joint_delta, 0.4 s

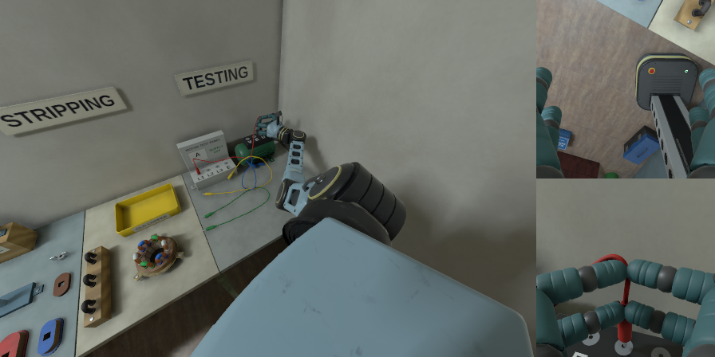R joints 27 20 66 61 75 -57 -2, 539 -667 212, 99 -17 2, -17 -99 1, 0, tips 19 -6 109, 19 8 108, -19 6 108, -19 -8 108. L joints 95 64 -86 101 -86 98 -53, 474 308 291, 0 0 -100, 0 -100 0, 112, tips 19 66 131, 19 -66 131, -19 -66 131, -19 66 131. Torso joints 786. Base. Head -57 49. Camera 96 -66 663, 36 -55 -76, -84 -55 0

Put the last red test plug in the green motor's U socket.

R505505502475507503479500t500508494i500488490m500488491r500511490 B500500500
